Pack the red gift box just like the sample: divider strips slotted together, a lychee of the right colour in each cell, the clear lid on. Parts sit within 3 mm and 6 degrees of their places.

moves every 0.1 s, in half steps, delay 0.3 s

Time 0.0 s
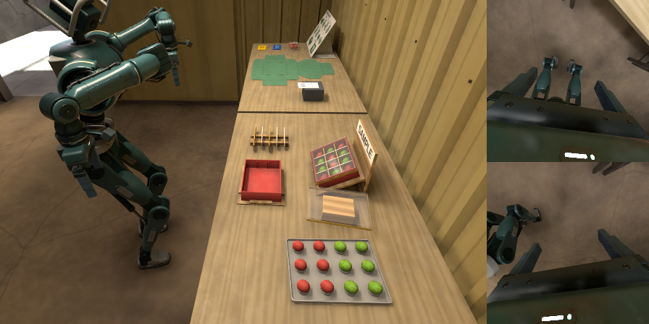C538 R391622392500600501529501404110e429563457 L415615554500600500529500404110e390567624

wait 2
R499498498498502501500
R499496496497502503500
R496494493495504504500
R495490491493506504500e508516504
R494486489489508506500e508520506
R495484485488510508500e509520508
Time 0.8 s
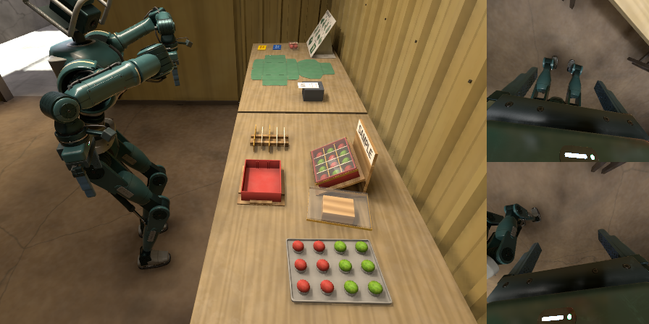C538 R391621392498600498527499404110e429564458 L415615554500600500529500404110e390567624

R494480483486512509500e511526507
R494476481482512510500e511530509
R496474480480512511500e513534513
R498470480478514511500e513538513
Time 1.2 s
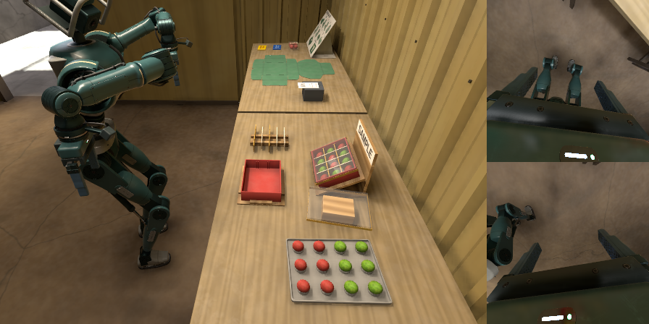C538 R389617388492599490520492402110e431569459 L415615554500600500529500404110e390567624

R500464479474514510500e513546513
R501460479472514511500e513552515
R506458479470514512500e511554513
R513456481468514510500e509558514
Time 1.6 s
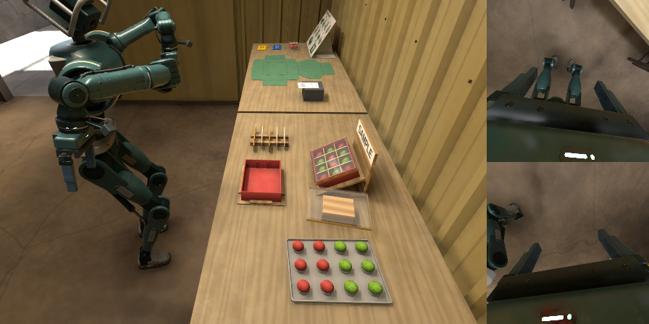C538 R389611384483595475512477403110e434577462 L415615554500600501529500404110e390567624

R518452484463512510500e506564513
R523450486463512510500e503564516
R532448490461510508500e500568515
R540450493459506509500e495574512
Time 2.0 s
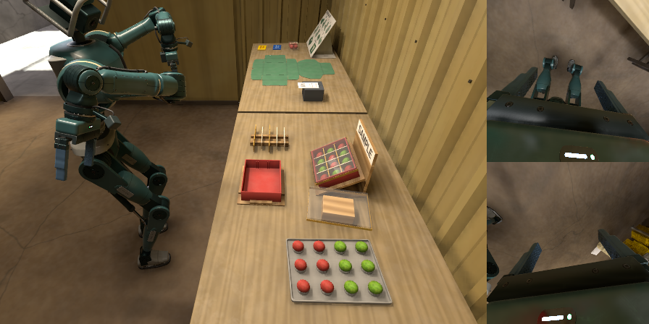C538 R391601380472585455505454411110e436589465 L415615554500600501529500404110e390567624

R548452499458504507500e491580511
R558452503456500506500e485580511
R566460510456496506500e479584513
R579466519458492505500e474586510
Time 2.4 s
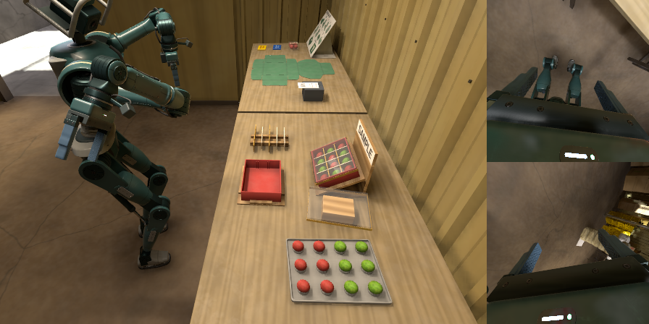C538 R399590378464566434504430429110e435605468 L415615554500600500529500404110e390567624

R593474529459486505500e467586509
R611480546459476505500e459588511
R633488573463464510500e457582516
R643496597473458515500e460566519
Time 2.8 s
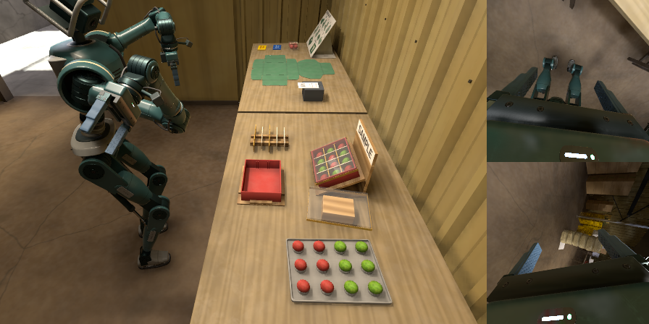C538 R416582382466539415510411455110e429623470 L415615554500600501529500404110e390567624

R639500617481454521500e471544520
R626500630489454525500e482524523
R619502642495452529500e493510523
R620504652497444528500e501498523
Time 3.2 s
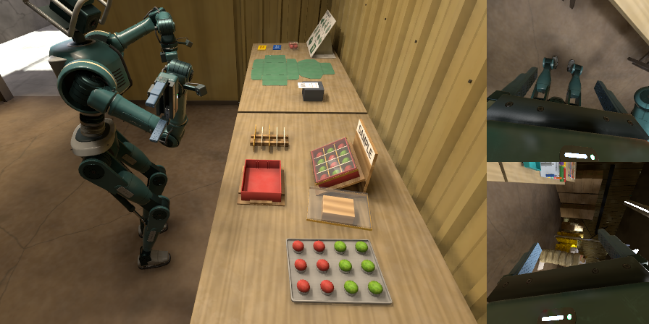C538 R445580402491517402529406481110e421638474 L415615554500600501529500404110e390567624

R630514662500434527500e507492517
R629524654507432523500e513484508
R618532632514434517500e515480500
R602534614521440512500e515478493
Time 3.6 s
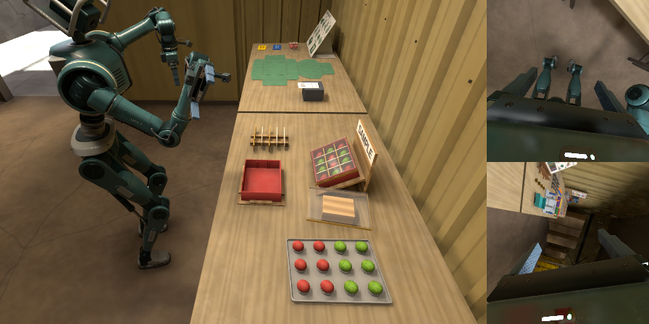C538 R472582434528516405551414501110e421638478 L415615554500600501529500404110e390567624

R586536605525446513500e515476489
R572538599527448512500e517476486
R559540599528452514500e515478487
R546542597529454518500e515476487
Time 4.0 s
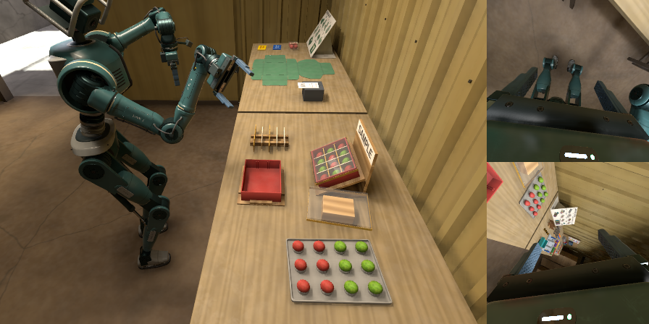C538 R495590460563532429556419514110e424634478 L415615554500600501529500404110e390567624

R533542596530458520500e514476485
R522542594528460522500e514476485
R509540592529462524500e514474485
R498538585529466526500e513474483
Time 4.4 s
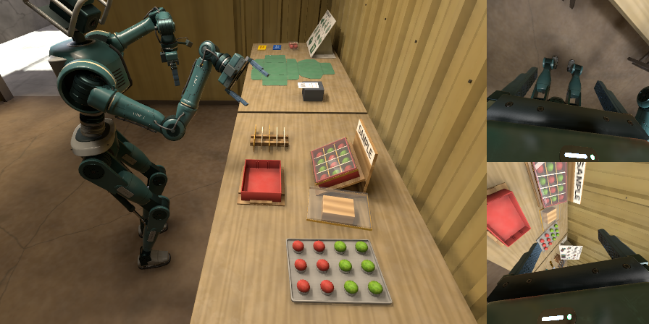C538 R505600482576552461561423517110e426630475 L415615554500600501529500404110e390567624

R488536580528472529500e513472481
R481534571529478531500e512470479
R477532560529488531500e513466475
R474532544527498533500e512464471
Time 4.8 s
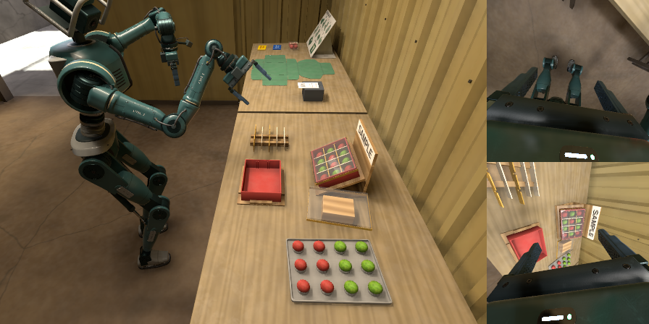C538 R505609501570571491571432518110e429625472 L415615554500600501529500404110e390567624

R473532528526512534500e512458465
R477530507526526534500e509460462
R483532487521538531500e506460458
R489530472517546528500e503460457
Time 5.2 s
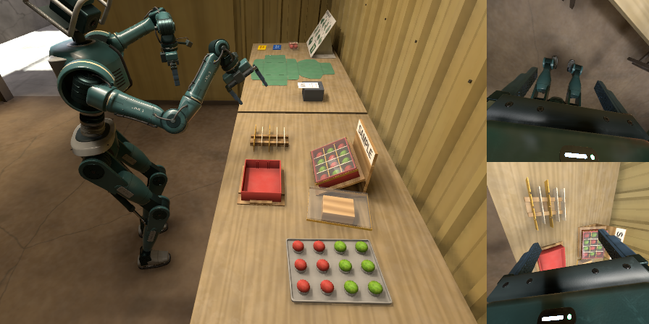C538 R500618511551586508586449507110e431618466 L415615554500600500529500404110e390567624

R492528463514550525500e502462460
R494528456511552522500e498468461
R497526451509554520500e498470467
R496524449508556518500e496472468
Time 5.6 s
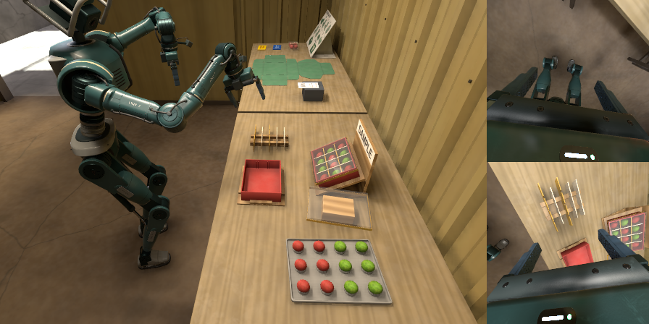C538 R497625507534594507591469473110e432610457 L415615554500600500529500404110e390567624

R494524447507554517500e493476466
R494522447505552515500e492476469
R494518447505552515500e493476473
R493518452504548513500e491480473
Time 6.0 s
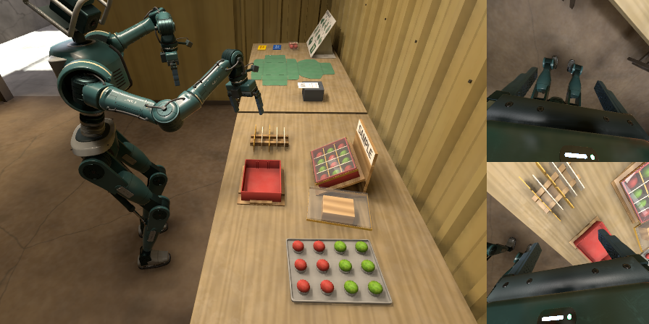C538 R496631496522598502576484437110e431604450 L415615554500600500529500404110e390567624

R493516452504546511500e492482475
R494514454504544511500e491486478
R493512458503540510500e491488480
R492512463502536508500e491488480
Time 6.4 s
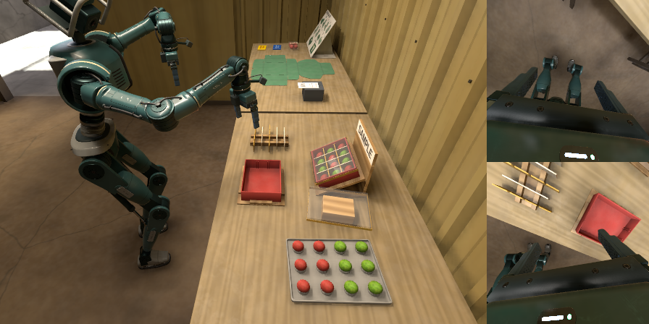C538 R494635486512599499550493413110e429600444 L415615554500600500529500404110e390567624

R493508466502534508500e489486480
R495508470502530508500e494490487
R494506475502526506500e494492487
R495506478499522504500e495496491
